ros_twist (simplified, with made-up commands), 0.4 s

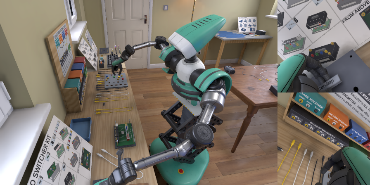R 421 -425 199, 1 0 -100, 92 -39 1, 10, tips 15 29 124, 15 65 126, 6 44 74, -10 40 66, -21 39 59. L 716 389 58, 1 0 -100, -98 19 -1, 13, tips 15 -33 125, 24 -61 125, 7 -61 126, -10 -40 66, -21 -39 59. Base. Camera 713 768 805, -31 -78 -54, -93 37 1

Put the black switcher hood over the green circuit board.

right_twist: {linear: {x: 0.000, y: 0.000, z: 0.000}, angular: {x: 0.00, y: 0.00, z: 0.00}}
right_gripper: {position: 0.010}
right_thumb: {thumb_x: 0.000, thumb_y: 0.000, thumb_z: 0.000}
right_index: {index_x: 0.000, index_y: 0.000, index_z: 0.000}
right_middle: {middle_x: 0.000, middle_y: 0.000, middle_z: 0.000}
right_ring: {ring_x: 0.000, ring_y: 0.000, ring_z: 0.000}
right_little: {little_x: 0.000, little_y: 0.000, little_z: 0.000}
left_twist: {linear: {x: 0.001, y: -0.001, z: 0.025}, angular: {x: 0.00, y: 0.00, z: 0.00}}
left_gripper: {position: 0.000}
left_thumb: {thumb_x: 0.003, thumb_y: -0.033, thumb_z: -0.013}
left_index: {index_x: -0.005, index_y: 0.018, index_z: -0.007}
left_middle: {middle_x: 0.000, middle_y: 0.015, middle_z: -0.008}
left_ring: {ring_x: 0.000, ring_y: 0.000, ring_z: -0.011}
left_little: {little_x: 0.001, little_y: -0.003, little_z: -0.011}
cmd_vel: {linear: {x: 0.000, y: 0.000}, angular: {z: 0.000}}
